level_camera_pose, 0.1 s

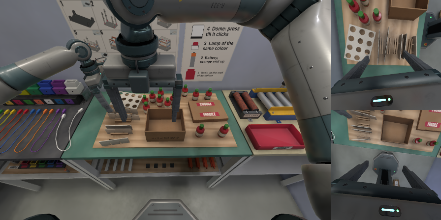R -46 276 224, 0 100 0, 100 0 0, 128. L -283 459 476, 17 98 -5, 20 -8 -98, 128. Base. Head 0 48. Camera 612, 0 74 67, 100 0 0
R489569306500600500600500500128 L429615369517598495520492402128 B500500500 E500500

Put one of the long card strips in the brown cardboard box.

L433612374508600497509497400128
